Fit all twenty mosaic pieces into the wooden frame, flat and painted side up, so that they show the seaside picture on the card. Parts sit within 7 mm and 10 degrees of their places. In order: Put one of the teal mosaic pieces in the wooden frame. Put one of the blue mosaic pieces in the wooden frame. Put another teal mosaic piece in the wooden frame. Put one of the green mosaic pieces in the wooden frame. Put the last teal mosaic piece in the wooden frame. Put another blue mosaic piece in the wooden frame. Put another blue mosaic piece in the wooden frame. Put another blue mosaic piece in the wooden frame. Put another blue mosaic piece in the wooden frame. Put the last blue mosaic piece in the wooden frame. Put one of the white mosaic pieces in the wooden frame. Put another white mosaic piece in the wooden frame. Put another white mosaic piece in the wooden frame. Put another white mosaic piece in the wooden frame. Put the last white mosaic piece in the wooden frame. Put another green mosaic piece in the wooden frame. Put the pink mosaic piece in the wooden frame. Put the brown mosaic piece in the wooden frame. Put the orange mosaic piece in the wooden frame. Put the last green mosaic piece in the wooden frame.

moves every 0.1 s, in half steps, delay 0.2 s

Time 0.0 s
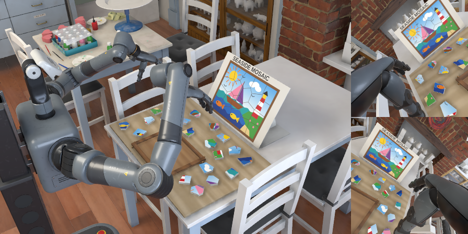C537 R509710540500600501589499546096t517487622i529606624m506607625r482607621e478708452 L465734648500600500411500454096t517513622i529394623m506393625r482393621e370737654

hold
R500496500 L500496500
R500488500e500488500 L500488500e500488500
R500476500e500476500 L500476500e500476500
R498466500e500466500 L500466500e500466500
R498456500e500460500 L498458500e502460500
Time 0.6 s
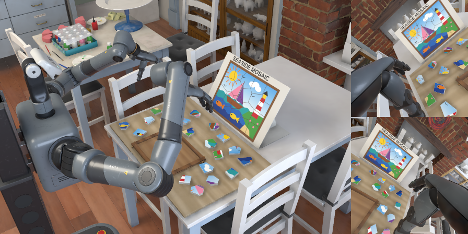C537 R509708540500600501589499546096t517487622i529606624m506607625r482607621e478707452 L465732648500600500411500454096t517513622i529394623m506393625r482393621e370736654

R500450500e501456502 L498450500e504456501
R500456500e501458502 L500454500e502458500
R500458500e500460500 L500458500e502458500
R500462500e500462500 L500462500e500462500
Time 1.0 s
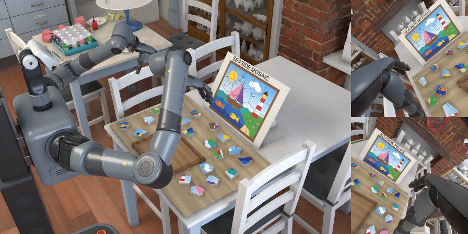C537 R509699540500600501589499546096t517487622i529606624m506607625r482607621e479698453 L465723648500600500411500454096t517513622i529394623m506393625r482393621e370727654

R500460500e500462500 L500460500e500462500
R500462500e500462500 L500462500e500462500
R500464500e500464500 L500464500e498462500
R500462500e500460498 L500462500e498460500
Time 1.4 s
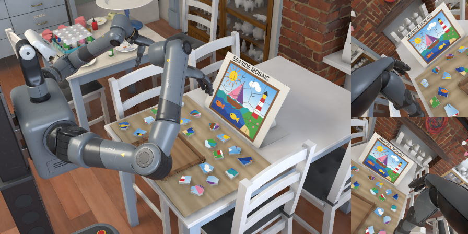C537 R509690540500600501589499546096t517487622i529606624m506607625r482607621e479690453 L465714648500600500411500454096t517513622i529394623m506393625r482393621e371719654

R498458500e499456498 L500458498e498458500
R498454500e500456500 L499456498e500456500
R500456500e500458500 L498456500e500458500
R500460500e500460500 L500460500e500460500
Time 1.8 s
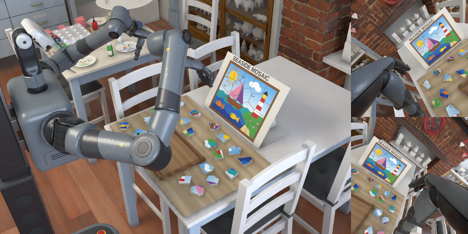C537 R509681540500600501589499546096t517487622i529606624m506607625r482607621e479681453 L465705648500600500411500454096t517513622i529394623m506393625r482393621e370710654

R500460500e500460498 L500462500e500460500
R500458500e500458500 L500458500e500458500
R500458500e500458500 L500456500e500458500
R500462500e499460498 L500460500e500460500
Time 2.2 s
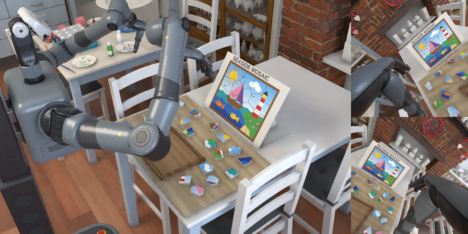C537 R509672540500600501589499546096t517487622i529606624m506607625r482607621e479672453 L465696648500600500411500454096t517513622i529394623m506393625r482393621e370701654

R500468500e499464496 L500468500e496464499
R500478498e497472495 L500478500e494472499
R498490500e499484498 L500490500
hold
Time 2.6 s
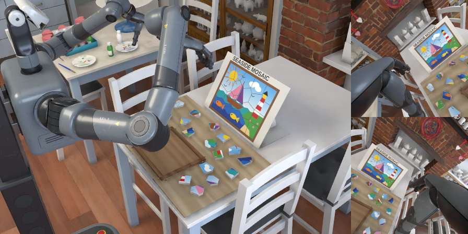C537 R509664540500600501589499546096t517487622i529606624m506607625r482607621e478663453 L465688648500600500411500454096t517513622i529394623m506393625r482393621e370692654

R500498500
hold
hold
hold
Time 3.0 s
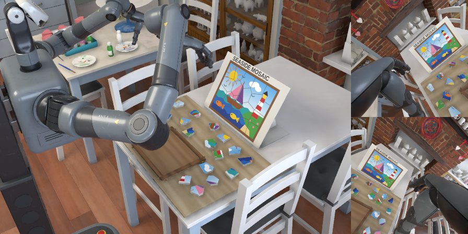C537 R509664540500600501589499546096t517487622i529606623m506607625r482607621e478661452 L465688648500600500411500454096t517513622i529394623m506393625r482393621e370690654

B507500500
B520500500
B535500500
B545500501
B549500501
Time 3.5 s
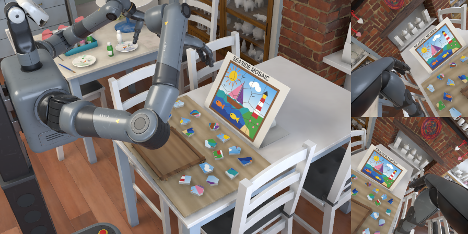C537 R510663541501600501589499546096t517487622i529606624m506607625r482607621e482661454 L467687649500600500411500454096t517513622i529394623m506393625r482393621e373690656

B546500501
B537500500
B522500500
hold
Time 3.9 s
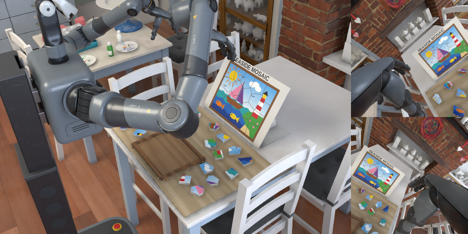C537 R531664552500600500589500546096t517487622i529606623m506607625r482607621e500661463 L487688660499600500411499454096t517513622i529394623m506393625r482393621e391690665

hold
hold
hold
hold
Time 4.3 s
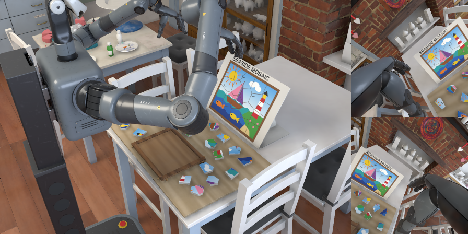C537 R535664554500600501589500546096t517487622i529606623m506607625r482607621e505661466 L491688662500600500411499454096t517513622i529394623m506393625r482393621e396690667

hold
R498500501
R491500504503498503500
R487504509507498506500
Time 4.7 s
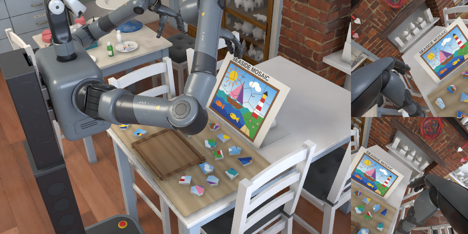C537 R535664554500600501589500546096t517487622i529606623m506607625r482607621e504661466 L491688662500600500411499454096t517513622i529394623m506393625r482393621e395690667

R486508515510498511500e498504493
R480512522515496514500e496502493
R473512526518496519500e495504488
R464512530523496524500e496506493
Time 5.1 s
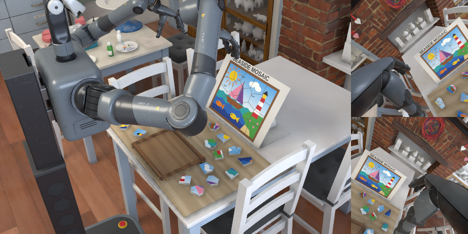C537 R532664556496600505588501547096t517487622i529606623m506607625r482607621e504661466 L491688661500600500411500454096t517513622i529394623m506393625r482393621e395690667

R456508534526498529500e496512491
R451506537528498534500e495514488
R447500538533500541500e493512488
R445492540535504548500e491510485
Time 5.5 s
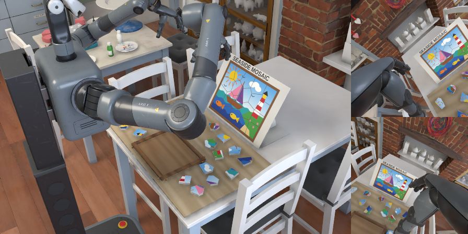C537 R524667563478595521586509551096t517487622i529606623m506607625r482607621e503663464 L491688661500600500411500454096t517513622i529394623m506393625r482393621e395690667

R445482538538506555500e490512483
R447472536538510561500e490514483
R456460534538514570500e490514483
R471450532540518578500e488514482
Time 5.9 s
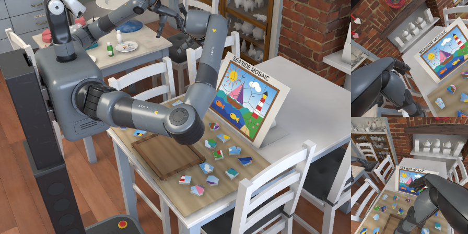C537 R513665572453579540582522553096t517487622i529606623m506607625r482607621e502665461 L491688662500600500411500454096t517513622i529394623m506393625r482393621e396690667

R489442526538524586500e486514482
R512440519537528592500e485514478
R536440511535534600500e483516477
R565448504531538607500e483514477
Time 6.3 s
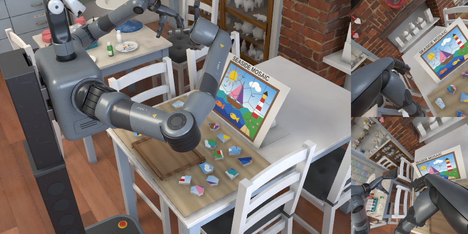C537 R504652580428522566566552554096t517487622i529606623m506607625r482607621e500668457 L491688662500600500411500454096t517513622i529394623m506393625r482393621e395690667

R594464497529540613500e483512479
R621490487526544616500e483512479
R640522476523548621500e483510479
R650562462520552625500e481512479
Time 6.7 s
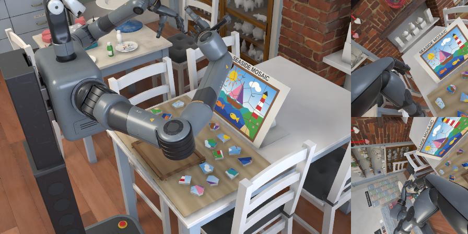C537 R518639582459456580528577557096t517487622i529606623m506607625r482607621e496671453 L491688661500600500411500454096t517513622i529394623m506393625r482393621e395690667

R652602446516556626500e481510479
R639642432511558629500e481504479
R620678417510564632500e479504478
R590688405513568635500e482504483
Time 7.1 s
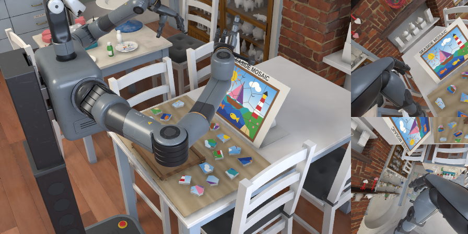C537 R553650574540443572479571568096t517487622i529606623m506607625r482607621e492673448 L491688662500600500411500454096t517513622i529394623m506393625r482393621e395690667

R555664405521568627500e482500483
R526622414525566612500e486500488
R507596425529564598500e490502491
R493590428530566592500e490498491
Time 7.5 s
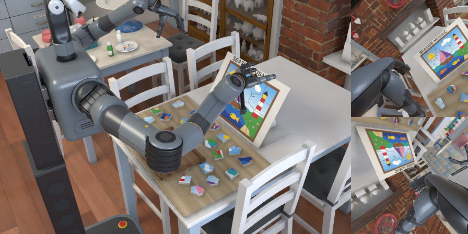C537 R575690554594509534465529589096t517487622i529606623m506607625r482607621e488673444 L491688661500600500411500454096t517513622i529394623m506393625r482393621e396690667

R489588423523566588500e492492492
R492570428511550571500e493480494
R493552438499528551500e497476497
R490534452495514538500
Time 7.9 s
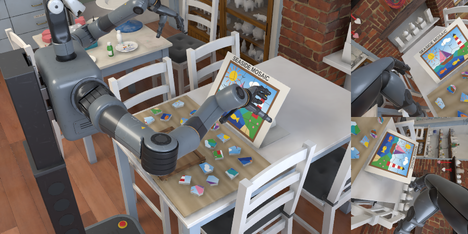C537 R575713536572569499505496600096t517487622i529606623m506607625r482607621e485673442 L491688661500600500411500454096t517513622i529394623m506393625r482393621e395690667

R482526458496510534500
R478520465499506535500
R474516471502504533500
R472512479503502530500e500478502
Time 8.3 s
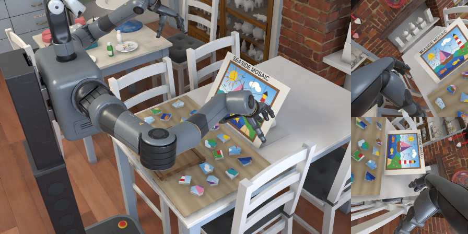C537 R571723524546588489521501598096t517487622i529606623m506607625r482607621e484668442 L491688662500600500411500454096t517513622i529394623m506393625r482393621e395690667

R471506482503502528500e500480502
R472500487504502526500e500484502
R473498491507500522500e496488499
R475494494507498520500e496488499
